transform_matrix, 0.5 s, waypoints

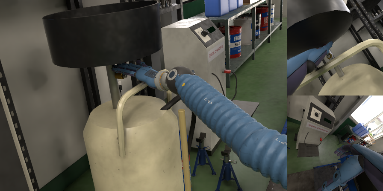R 814 -43 988, 0 0 -100, 100 0 0, 116, tips 15 -27 139, 23 111 142, 6 111 142, -11 111 137. L 474 877 842, 66 21 -72, -54 -53 -66, 33, tips 62 -120 84, 7 -163 106, -4 -173 117, -18 -163 112. Camera -549 1061 1223, 92 -17 -36, -23 -97 -12
right matrix: 0.001 1.000 0.004 0.814 1.000 -0.001 -0.003 -0.043 -0.003 0.004 -1.000 0.988; gripper: 0.116; thumb: 0.015 -0.027 0.139; index: 0.023 0.111 0.142; middle: 0.006 0.111 0.142; ring: -0.011 0.111 0.137
left matrix: 0.520 -0.537 0.664 0.474 -0.821 -0.529 0.215 0.877 0.236 -0.657 -0.716 0.842; gripper: 0.033; thumb: 0.062 -0.120 0.084; index: 0.007 -0.163 0.106; middle: -0.004 -0.173 0.117; ring: -0.018 -0.163 0.112

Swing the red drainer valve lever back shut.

right matrix: 0.011 1.000 0.001 0.818 1.000 -0.011 -0.001 -0.055 -0.001 0.001 -1.000 0.986
left matrix: 0.549 -0.506 0.665 0.498 -0.790 -0.574 0.215 0.856 0.273 -0.644 -0.715 0.839; gripper: 0.031; index: 0.036 -0.158 0.114; middle: 0.004 -0.172 0.118; ring: -0.019 -0.163 0.113
